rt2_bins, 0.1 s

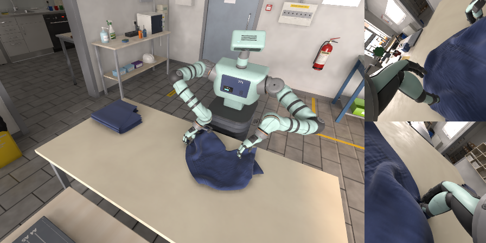R 496 -110 13, 0 0 -100, 79 -62 0, 0, tips 14 36 102, 17 48 104, 4 45 103. L 519 215 133, 0 0 -100, -87 50 0, 59, tips 12 -4 105, 18 -75 105, 3 -75 105. Base. Camera 1267 248 811, -71 -38 -60, -51 86 5

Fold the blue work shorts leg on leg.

0 128 128 128 128 128 128 255 128 129 128 128 127 128 128 128 128 128 128 128 128 128 128 68 128 128 128 128 128 128 128 128 128 128 128 128
